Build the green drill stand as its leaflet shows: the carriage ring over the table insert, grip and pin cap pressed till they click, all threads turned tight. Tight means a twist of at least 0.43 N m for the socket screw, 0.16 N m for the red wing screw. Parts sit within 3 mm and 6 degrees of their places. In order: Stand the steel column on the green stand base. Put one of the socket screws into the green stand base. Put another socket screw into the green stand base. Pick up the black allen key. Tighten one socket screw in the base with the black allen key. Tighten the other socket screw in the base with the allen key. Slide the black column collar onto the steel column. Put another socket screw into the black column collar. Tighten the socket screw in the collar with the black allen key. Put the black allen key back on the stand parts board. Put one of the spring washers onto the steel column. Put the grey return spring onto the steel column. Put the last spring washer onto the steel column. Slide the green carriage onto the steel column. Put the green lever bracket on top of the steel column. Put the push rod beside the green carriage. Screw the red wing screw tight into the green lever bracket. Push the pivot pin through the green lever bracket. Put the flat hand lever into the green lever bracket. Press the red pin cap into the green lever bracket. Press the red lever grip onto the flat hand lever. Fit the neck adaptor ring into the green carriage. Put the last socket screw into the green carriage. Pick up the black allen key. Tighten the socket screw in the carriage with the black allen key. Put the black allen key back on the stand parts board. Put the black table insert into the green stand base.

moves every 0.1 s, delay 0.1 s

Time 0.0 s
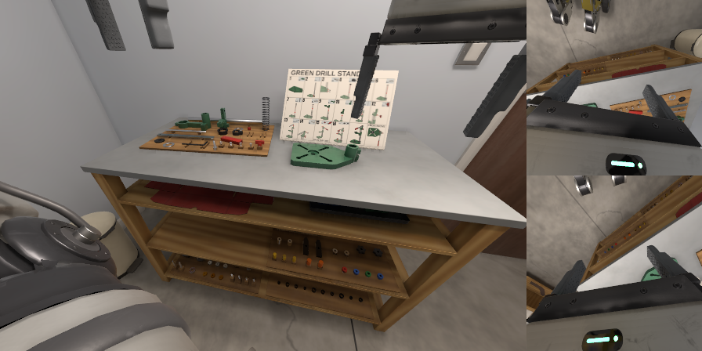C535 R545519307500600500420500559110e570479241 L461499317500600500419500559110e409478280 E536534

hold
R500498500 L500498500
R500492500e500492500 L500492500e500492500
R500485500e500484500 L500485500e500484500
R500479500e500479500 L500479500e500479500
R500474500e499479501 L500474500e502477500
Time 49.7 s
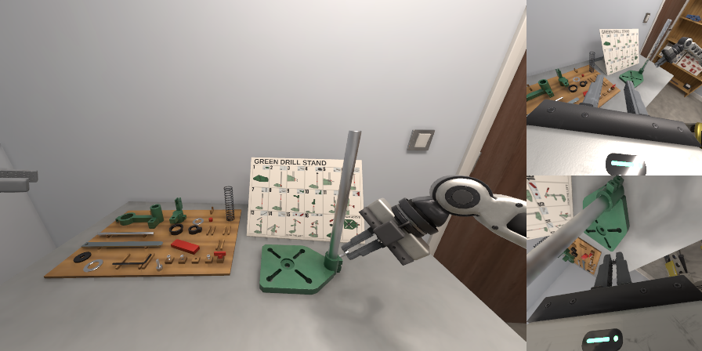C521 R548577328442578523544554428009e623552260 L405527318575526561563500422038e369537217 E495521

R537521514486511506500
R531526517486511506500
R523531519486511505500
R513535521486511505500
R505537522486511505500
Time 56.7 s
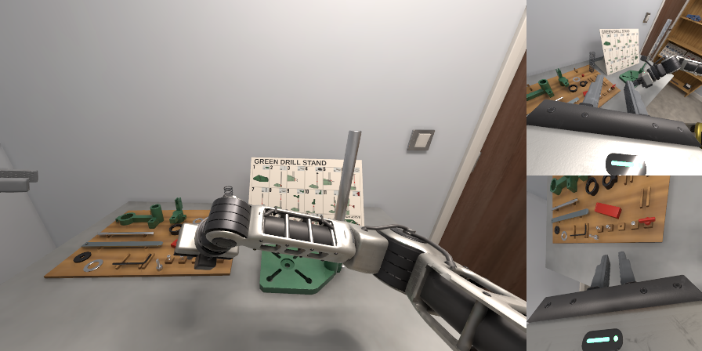C521 R457582332451575544587538531017e556558307 L405527318575526561563500422038e369537217 E495521

R474512520510485494500
R478512521510485494500
R481512521510485494500
R484512521510485495500
R488512521510485495500
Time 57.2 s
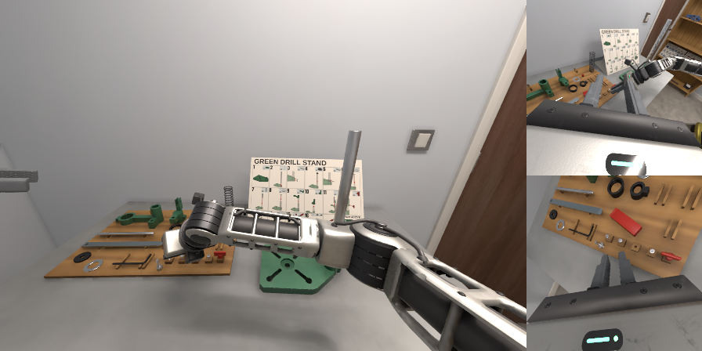C521 R443589344448573544576517563017e543555307 L405527318575526561563500422038e369537217 E495521

R493511518510485495500
R496509515510486495500
R498507510508490496500
R500503505504494498500
R500501502
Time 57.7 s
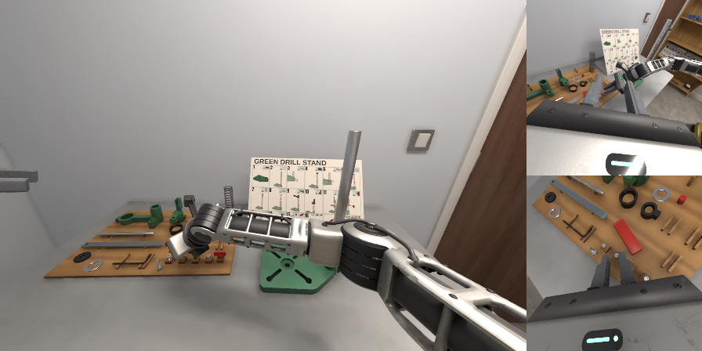C521 R441594350444571544562500578017e541555307 L405527318575526561563500422038e369537217 E495521

hold
R500500500500500500500
hold
hold
R496510503500500500503
R491519506
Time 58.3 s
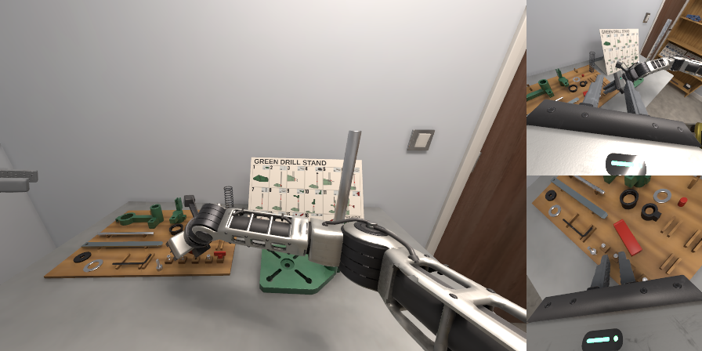C521 R441594351444571543561500579017e541555307 L405527318575526561563500422038e369537217 E495521

R490521506
R493516505501500500500
R494513504
R495511504
R497507502
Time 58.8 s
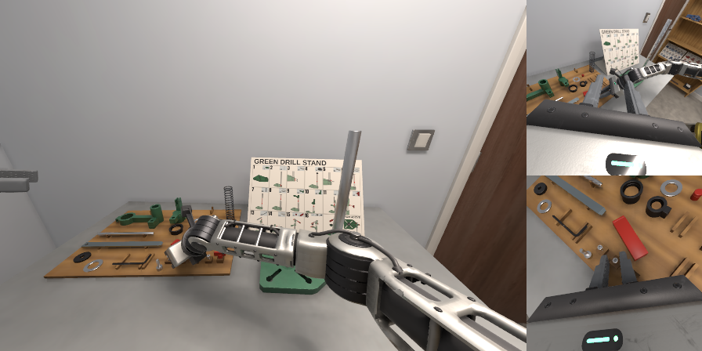C521 R436603354444570543561499579020e535559304 L405527318575526561563500422038e369537217 E495521

hold
R500500500
hold
R500500500500500500480
hold
hold
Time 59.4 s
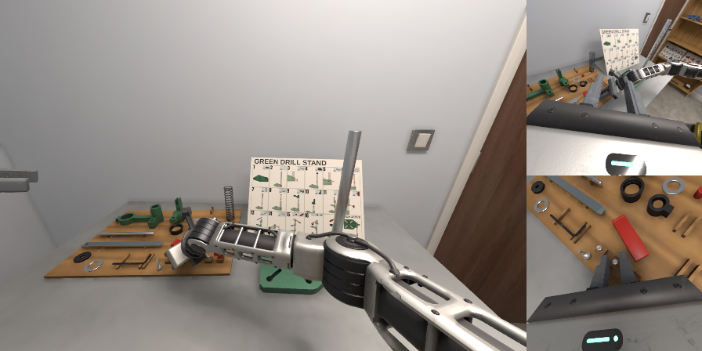C521 R436604354444570544561499579008e534560304 L405527318575526561563500422038e369537217 E495521

hold
R500498500
R500489500
R502480499500501501500
R510480494499505505500
R521484488498510509500
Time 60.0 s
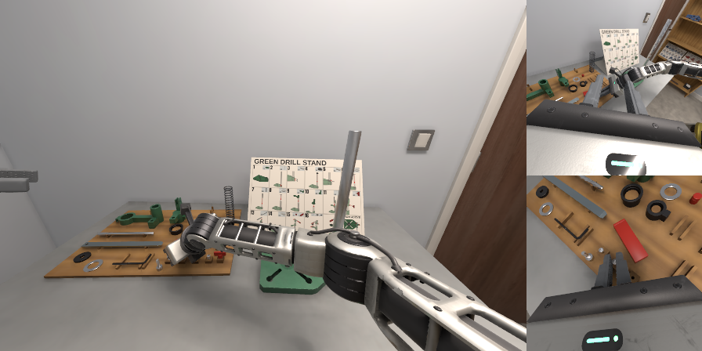C521 R436600354444570544561500579008e535558305 L405527318575526561563500422038e369537217 E495521

R530489481497512512500
R536493477497512513500
R538496476497513513500
R537496476497513513500
R536496477496512514500
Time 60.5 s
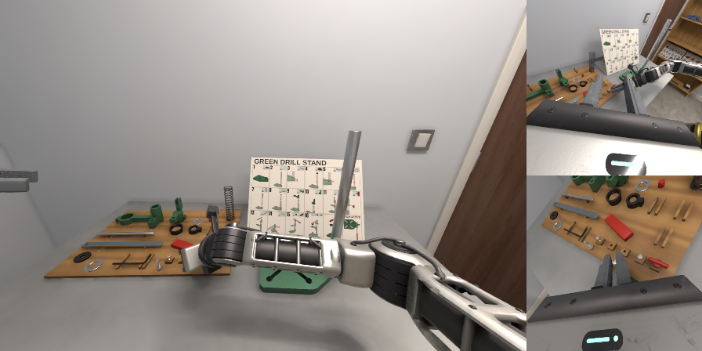C521 R452594344440560553575517564008e557565305 L405527318575526561563500422038e369537217 E495521

R535496479496512514500
R534497482497512514500
R533497485497512514500
R534498489496511515500
R535498491496511515500
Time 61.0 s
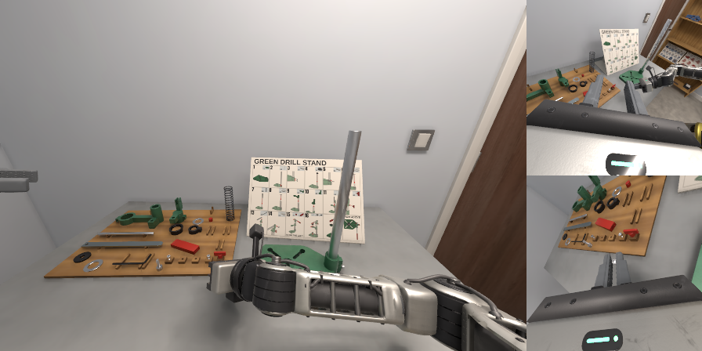C521 R471592333439548563579542545008e576577295 L405527318575526561563500422038e369537217 E495521

R534498493496511515500
R534498494496510515500
R534498495495509515500
R534498495495509515500
R535498495495509516500
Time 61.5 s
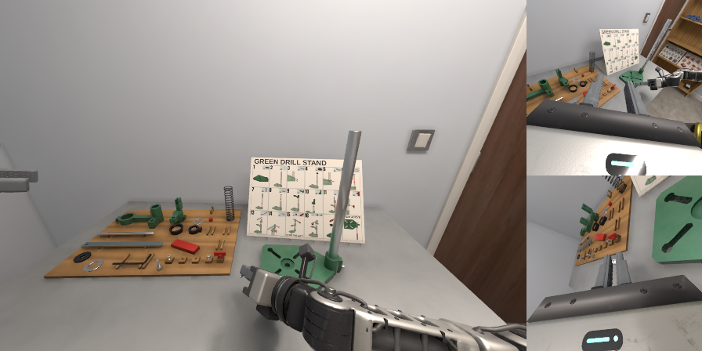C521 R492590329440535572569569524008e597584277 L405527318575526561563500422038e369537217 E495521

R536499495494508516500
R538499496494507516500
R539500496493507516500
R540500497492507516500
R542500498492506516500
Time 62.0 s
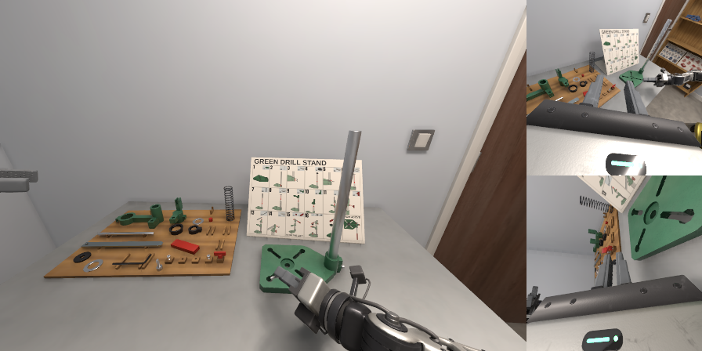C521 R512590326442526577547588506008e614578257 L405527318575526561563500422038e369537217 E495521

R545501499491505515500
R546503500490503515500
R545505505490502514500
R543507510489502512500
R542509517488501512500
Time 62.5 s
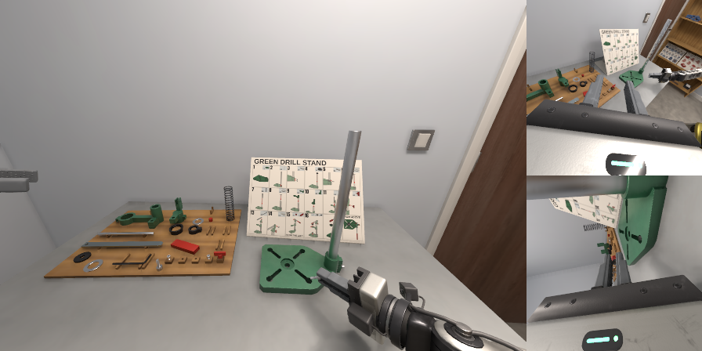C521 R534591326440524577524596489008e624562243 L405527318575526561563500422038e369537217 E495521

R543512523488501511500
R543515528487501510500
R540516531487500510500
R530516530487500509500e497505517
R518516526487500507500e495509520
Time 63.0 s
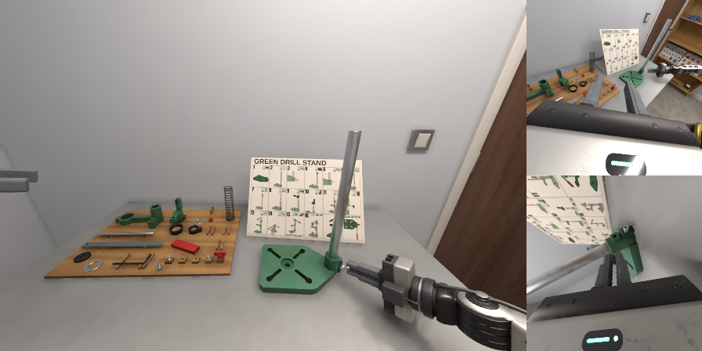C521 R557598339435529571505594466008e626559240 L405527318575526561563500422038e369537217 E495521

R508512519490500505500e495508518
R503506510
R501502503498500501500
R500501500499500500500
hold
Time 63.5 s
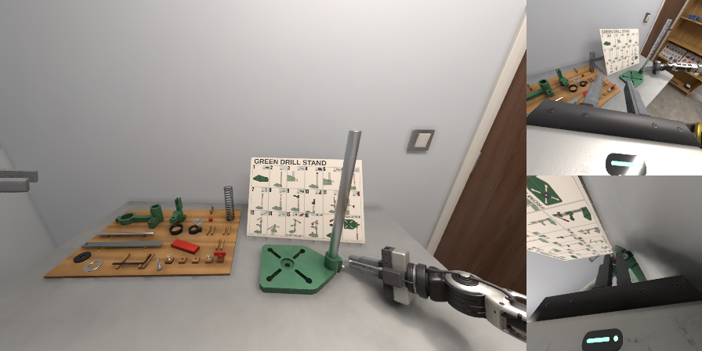C521 R562603347433533566497588453008e624562247 L405527318575526561563500422038e369537217 E495521

hold
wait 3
R498499500
R497499501
R496499501
R495500501
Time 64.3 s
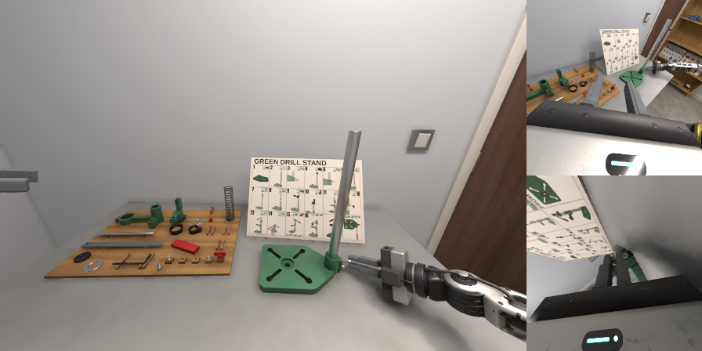C521 R561603347433534566498588453008e624562248 L405527318575526561563500422038e369537217 E495521

hold
R499500500
hold
hold
R498500500
R496500500
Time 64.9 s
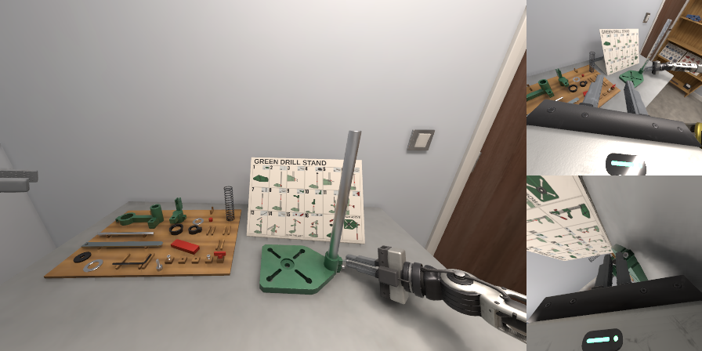C521 R560603348433533566497588453008e624562248 L405527318575526561563500422038e369537217 E495521

R494500500
R495500500
hold
R499499500
hold
